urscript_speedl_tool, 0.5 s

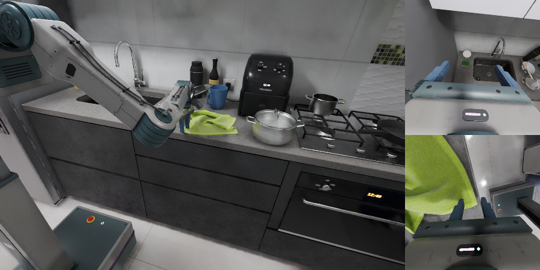R -74 485 850, 0 100 0, -45 0 -89, 40. L -958 -155 1101, 22 58 79, 96 0 -27, 110. Camera 1411, 2 52 85, 100 -3 0

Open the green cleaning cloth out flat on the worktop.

speedl(in_tool([0.038, -0.019, -0.074, 0.00, 0.03, 0.02]), a=5) # right
rq_move(163) # right
speedl(in_tool([0.000, 0.000, 0.000, 0.00, 0.00, 0.00]), a=5) # left
rq_move(0) # left
